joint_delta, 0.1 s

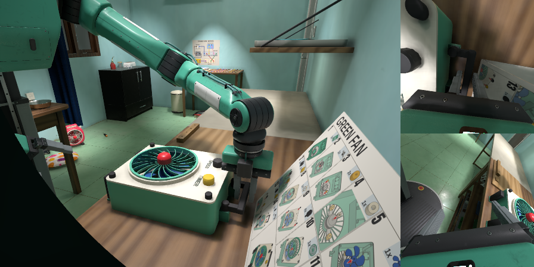R joints -21 6 -17 126 -126 91 -121, 268 -3 863, -13 81 -57, 60 52 61, 110. L joints 55 22 -62 54 56 -82 132, 719 235 805, -1 1 -100, 97 26 -1, 24. Torso joints 729. Base. Camera 894 -203 1153, -53 76 -37, 82 57 -1

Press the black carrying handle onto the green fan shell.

L500499500499500500499505 B500500500
